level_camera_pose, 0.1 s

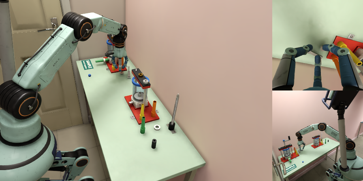R -85 666 1122, 0 100 -1, -10 1 100, 32, tips 0 -24 146, 21 12 146, -21 12 146. Base. Camera 741, 2 60 80, 100 -3 0
R479667531500600499490501600032t500500500i500500500m500500500 B500500500

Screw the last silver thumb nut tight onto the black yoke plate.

R481673538500600500469500595032t500501500
